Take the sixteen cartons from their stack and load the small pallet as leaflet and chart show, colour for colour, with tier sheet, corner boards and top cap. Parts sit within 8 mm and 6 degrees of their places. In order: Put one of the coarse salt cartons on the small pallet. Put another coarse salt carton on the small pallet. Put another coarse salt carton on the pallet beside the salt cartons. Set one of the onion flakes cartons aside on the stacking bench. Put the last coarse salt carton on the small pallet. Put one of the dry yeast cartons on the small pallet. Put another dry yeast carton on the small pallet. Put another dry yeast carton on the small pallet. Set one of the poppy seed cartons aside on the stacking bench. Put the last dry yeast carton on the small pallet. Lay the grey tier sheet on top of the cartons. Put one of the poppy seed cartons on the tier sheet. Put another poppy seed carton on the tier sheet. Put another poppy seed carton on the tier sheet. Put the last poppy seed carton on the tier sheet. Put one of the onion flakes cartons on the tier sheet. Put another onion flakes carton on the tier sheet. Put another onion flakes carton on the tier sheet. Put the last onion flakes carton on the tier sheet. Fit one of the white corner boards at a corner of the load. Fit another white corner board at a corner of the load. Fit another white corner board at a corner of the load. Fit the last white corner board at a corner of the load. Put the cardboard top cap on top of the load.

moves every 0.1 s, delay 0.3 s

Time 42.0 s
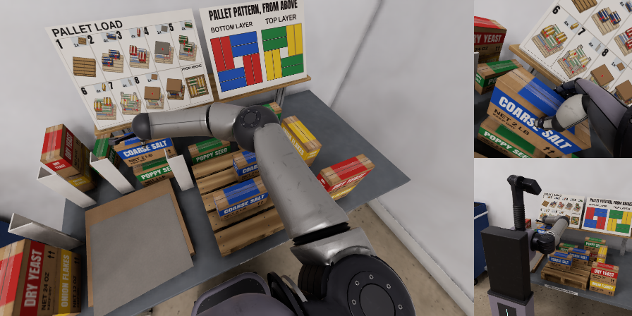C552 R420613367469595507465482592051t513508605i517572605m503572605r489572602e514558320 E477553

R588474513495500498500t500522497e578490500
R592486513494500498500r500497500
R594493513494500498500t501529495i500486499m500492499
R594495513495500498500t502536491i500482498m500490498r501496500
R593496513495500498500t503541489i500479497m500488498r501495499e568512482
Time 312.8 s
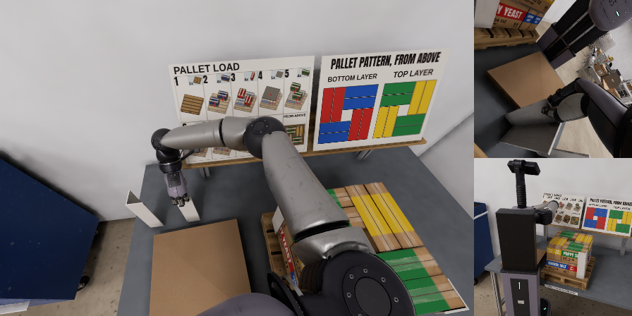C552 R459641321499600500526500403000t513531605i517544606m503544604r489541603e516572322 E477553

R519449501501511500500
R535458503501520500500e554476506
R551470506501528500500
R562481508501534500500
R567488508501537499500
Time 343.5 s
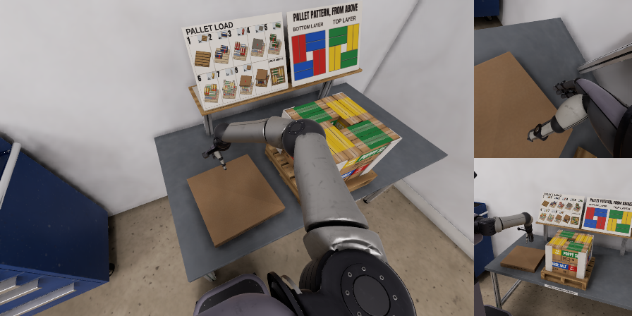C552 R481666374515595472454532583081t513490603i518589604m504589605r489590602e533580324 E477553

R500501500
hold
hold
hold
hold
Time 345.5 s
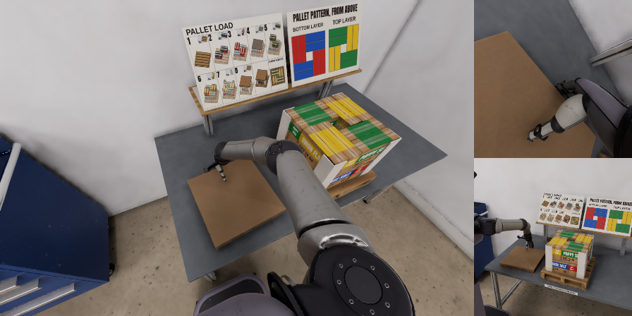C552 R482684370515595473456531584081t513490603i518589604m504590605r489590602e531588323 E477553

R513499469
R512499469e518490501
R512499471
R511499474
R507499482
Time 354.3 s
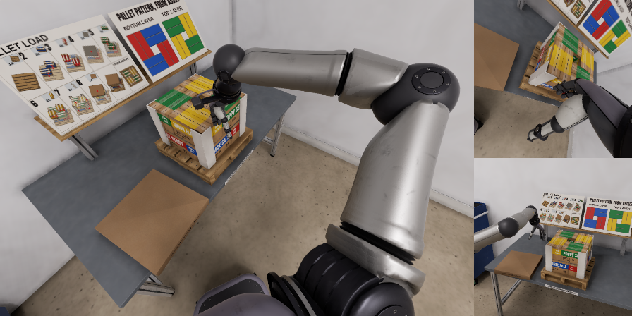C552 R490594352514595473455531584081t513490603i518589604m504590605r489590602e562539311 E477553

R498501499500499500500
R494506498500496502500
R487514497501491504500
R479523494501485507500e496507506
R472533491502480509500e493509508
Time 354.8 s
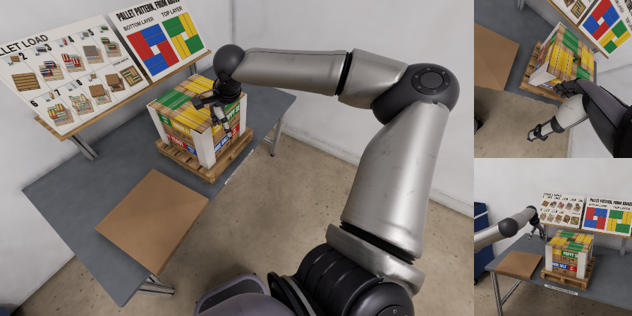C552 R490594352514595473454530584081t513490603i518589604m504590605r489590602e562540311 E477553

R465540486503475512500e492511509
R460546480504471516500e491515511
R457549474505469520500e490519512
R455550467506468523500e490522513
R456549460507468526500e489524513
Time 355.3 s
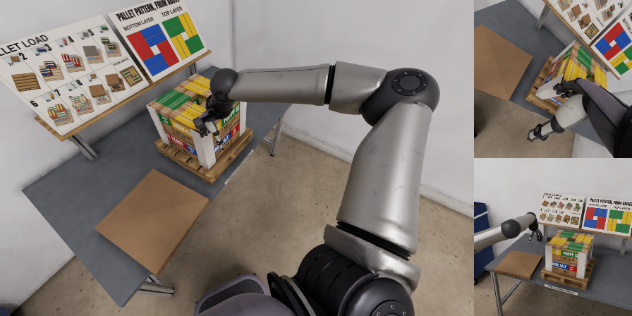C552 R479608349508597479430521568081t513490603i518589604m504590605r489590602e559543315 E477553

R458544455507470528500e488527513
R462539451508473530500e489528512
R467532451509478531500e490528511
R473524451509482531500e490528509
R479517455509487529500e493526507
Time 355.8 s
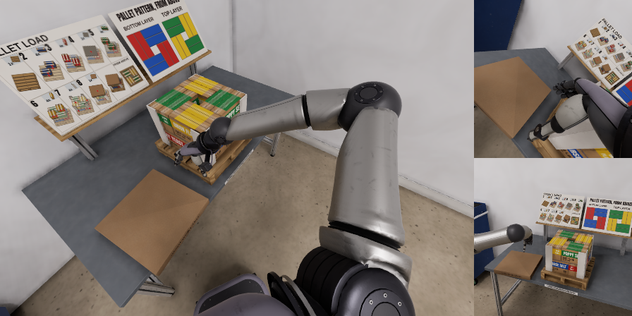C552 R461627334482597486406487532081t513490603i518589604m504589605r489590602e555553320 E477553

R485511459508491527500e494525506
R489507465507494523500e493521505
R493504472505497519500
R495502479504499515500
R497500486503500510500
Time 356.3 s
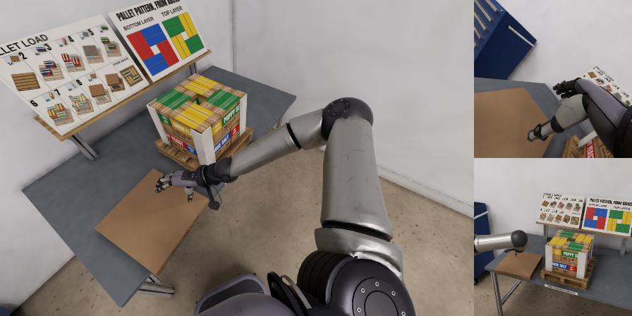C552 R451634317448585490415449511081t513490603i518589604m504589605r489590602e551562323 E477553

hold
hold
hold
hold
hold
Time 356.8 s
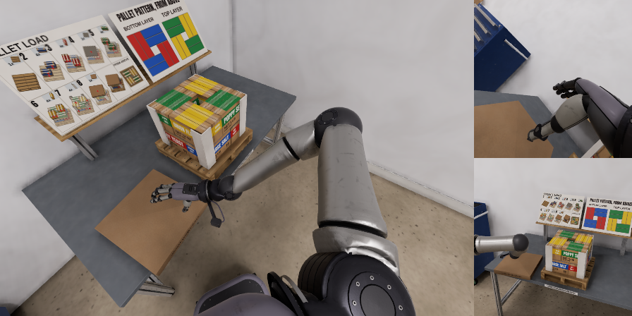C552 R450634312437577493422437507081t513490603i518589604m504589605r489590602e551567323 E477553

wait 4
R502514496502504504500t500509502i500493502m500496500r500496500
R505531492504508509500t500511502i500485502m500488500r500488500
R510555488506514514500t500509501i500486501m500488500r500488500
R513573485509518519500t500505500i500497500m500490500r500490500
R516586482510522522500t500504500i500498499
R517591479511523523500t500501500i500501500m499500500
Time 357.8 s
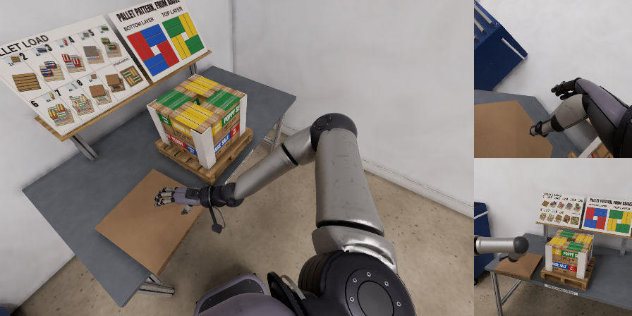C552 R451642311431572500428431511066t513499605i518576606m504580605r489580602e549575324 E477553

R517588478511523522500t500506501i500496500m500499500
R516582478511522521500t500503500i500499500
R513569481509519518500t500503500
R510554484507515515500t500506500i500497500m500497500
R506534490505510510500t500499500i500500499m500499500
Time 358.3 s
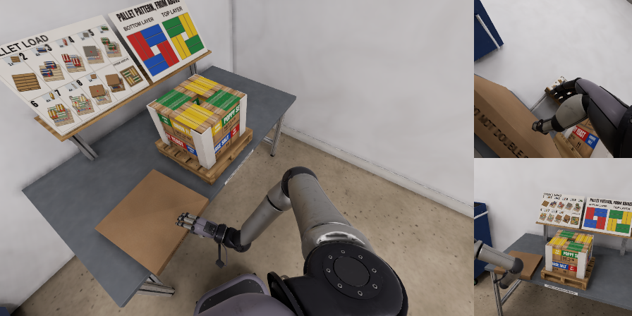C552 R457676305417546532457411517057t513505605i518574606m503575605r489575602e539615310 E477553

R503518494i500501500
Ri500502500m500501500
hold
hold
hold
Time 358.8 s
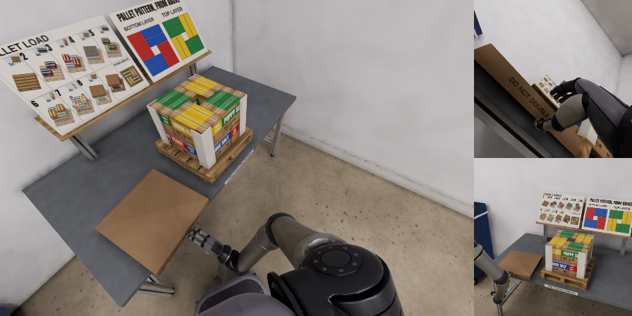C552 R460690302417532546472405515056t513505605i518574605m504574605r489575602e531631292 E477553

R492500504499500499500e500501501
R486501509
R481501511
R481502511
R483502509
R485502508
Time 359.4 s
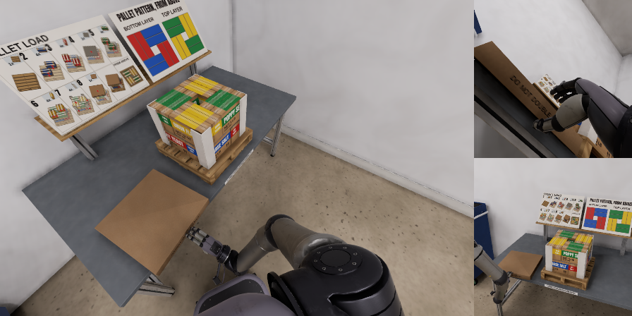C552 R457690303417533546472406516057t513504605i518574605m504574605r489575602e530631292 E477553

R490501505
hold
hold
hold
hold
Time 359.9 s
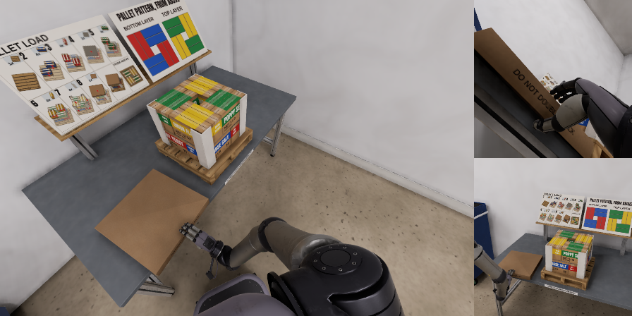C552 R451690307417533546472406516057t513504605i518574605m504574605r489575602e526632290 E477553

Rt500503500i500495500m500495500r500495500
hold
Rt500503500i500495500m500495500r500495500
Rt500503500i500495500m500495500r500495500
Rt500503500i500495500m500495500r500495500
Rt500503500i500495500m500498500r500495500
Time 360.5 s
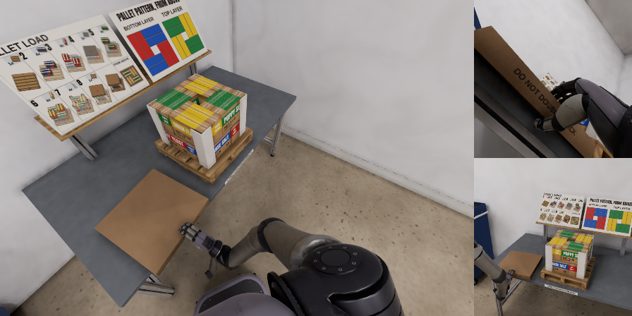C552 R451691307417533546471406516050t513507605i518570605m504569605r489570602e525632290 E477553

Rt500504500i500501500m500501500r500495500
Rt500504500i500501500m500501500r500500499
Rt500504500r500501500
Rt500505500
Rt500505500
Rt500505500
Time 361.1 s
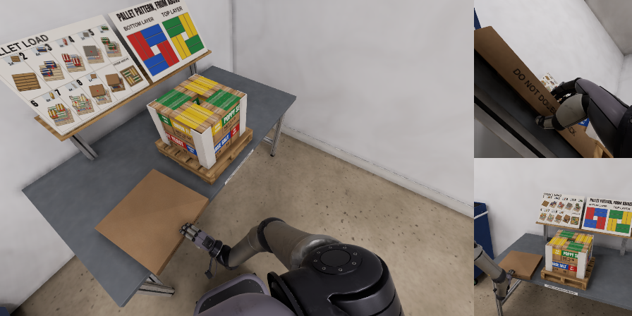C552 R451690307417533546471406516042t513514605i518568605m504568606r489567602e526632290 E477553

Rt500507498i500495499m500497499r500498500
Rt501521494i500486498m500492498r500496499
Rt503534487i499479496m500488497r500494499
Rt504536485i499478495m500488497r500493499
R499496500t504533486m500488497r500495499
R499488500t504532486i500478494m500487497r501495499
R499480500t504534484i500477494m500486497
R500474500t504536483i499476494
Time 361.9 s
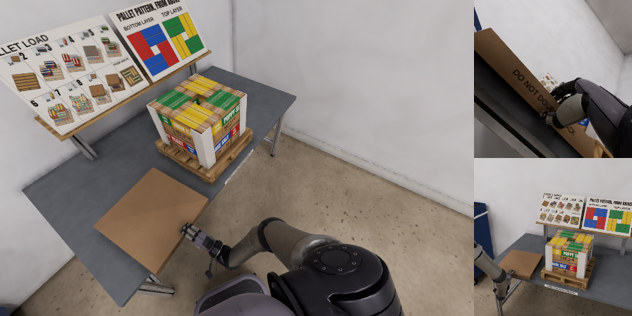C552 R451690307417533546471406516030t513522604i517565605m503565605r489565602e526632290 E477553

R500473500t504538482m501487497r500496500
R500474500501500500500
R499479500
Rm500486496
Ri500476493r500496499
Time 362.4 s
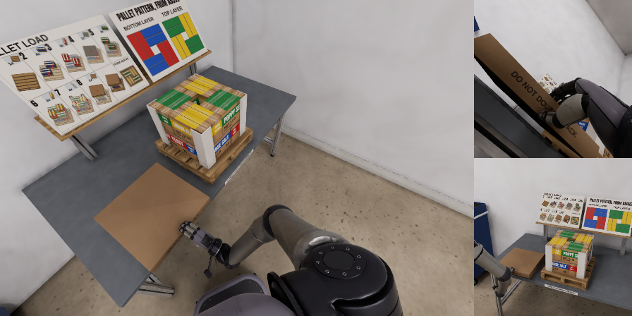C552 R451682307418534546471406517029t513521604i517563606m504563605r490563602e530626299 E477553

hold
R500498499
R500499499501500501500
hold
hold
hold
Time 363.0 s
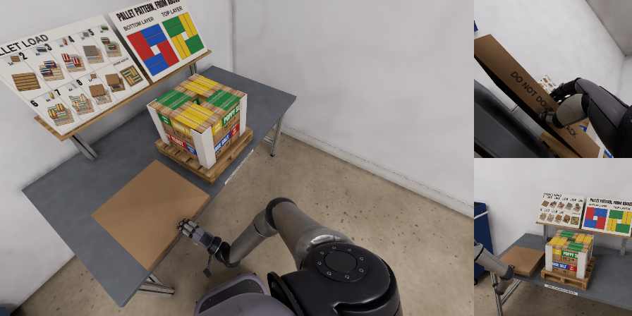C552 R451678307418534546470406516029t513521605i517562606m503563605r489562602e531624301 E477553

R499485500
R500469500e515484517
R500447500e523472527
R500431500e528464531
R500418500
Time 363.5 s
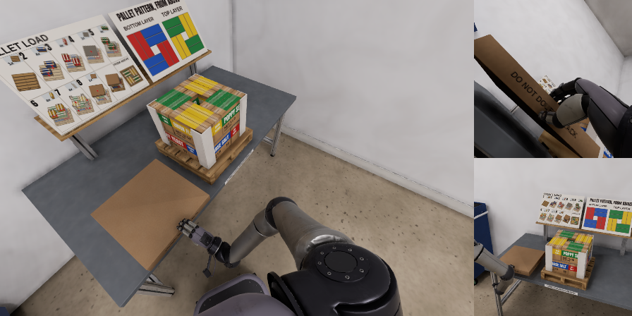C552 R451675307418533546471406516029t513521605i517562606m503563605r489562602e533622303 E477553

R500411500
R499408499
R499407500e528454520
R500408505
R502411514
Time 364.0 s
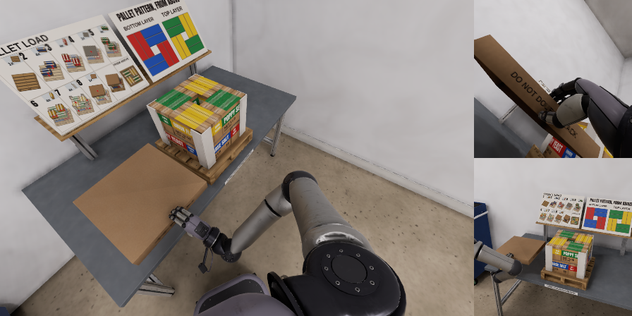C552 R451644307418534546470406516029t513521605i517562606m503563605r489562602e544606316 E477553

R503418530
R505429546500500500500e537449501
R506447563
R508463575500500499500t503539481i500478493m501487496r500498500
R510479584
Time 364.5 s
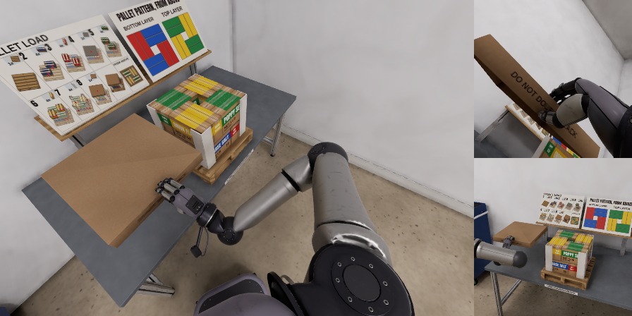C552 R452610316418534546470406516029t513521605i517562606m503563605r489562602e556585321 E477553

R513489588
R518496589500501499500
R523498587500501498500
R530499585500501497500
R536499582
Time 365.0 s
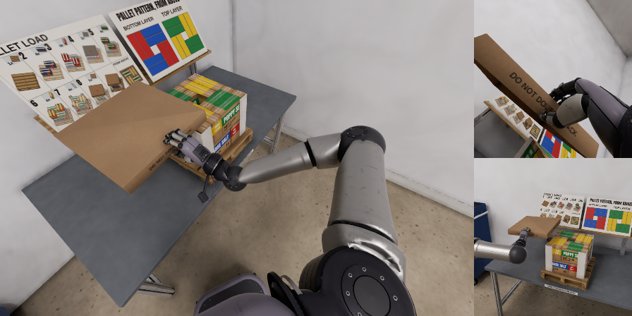C552 R456601348418535546469406516029t512521604i517562606m504563606r489563602e565574318 E477553

R543499579500501498500e499496501
R549499575500501498500e496497502
R553499569500501497500e494498503
R554498561
R546499547500500498500
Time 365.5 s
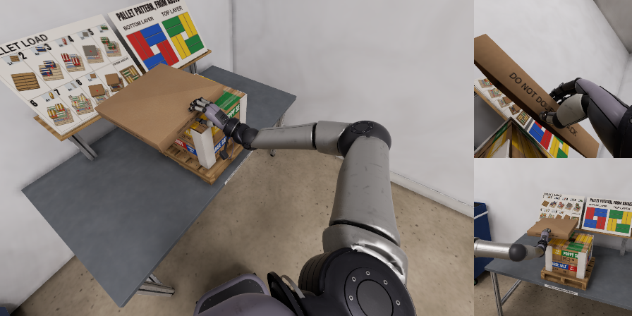C552 R471601382420538546466407516029t512521604i517562606m504563606r489563602e565571318 E477553

R536498534500500498500
R522498520t505539480r500496500
hold
hold
hold
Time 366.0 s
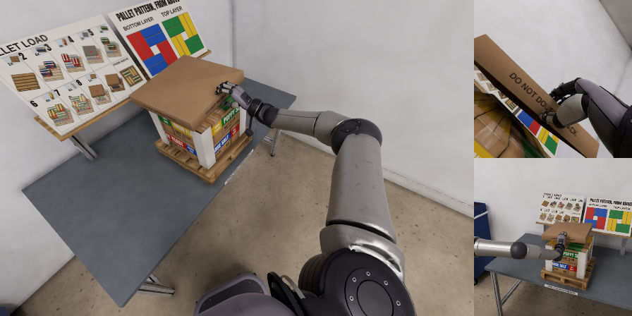C552 R488601401421541546463409516029t512521604i517562606m504563606r489563602e561571320 E477553

hold
R499502498499502502500
R498506497498504503500
R498512496498504503500
R499517497
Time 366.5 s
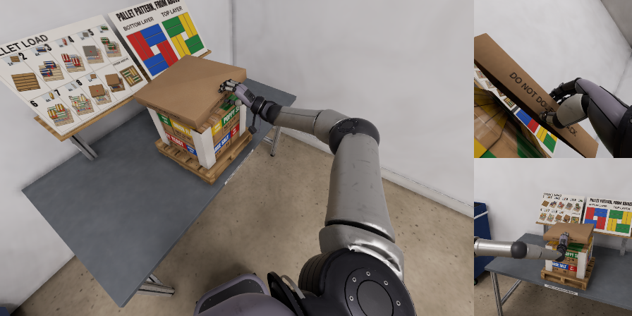C552 R489602402421541546463409517029t512521604i517562606m504563606r489563603e560571320 E477553

R500520498
R501521499
R504517499
R507512500
R508509500500500501500t506539480
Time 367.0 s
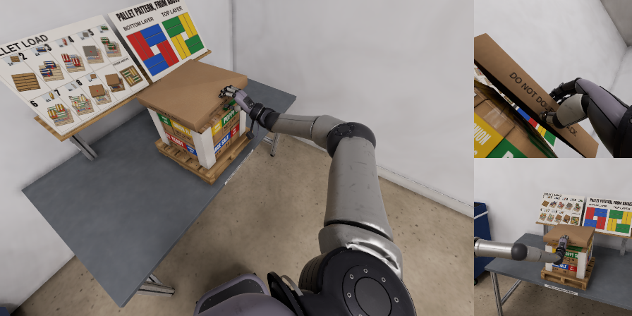C552 R489608401422540548465408520029t512521604i517562606m504563606r489563603e559575320 E477553

R507509500500500502500
R504511499500500503500
R502513499500500504500
R501513499500500504500
R501514499499500504500
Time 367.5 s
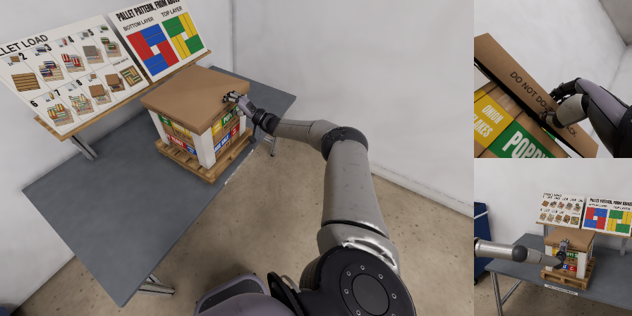C552 R492614402421539548467408520029t513521604i517562606m504563606r489563603e558579321 E477553

R501514499499500504500
R500514498500500504500
R500513499
R499512499500500503500
R500511499
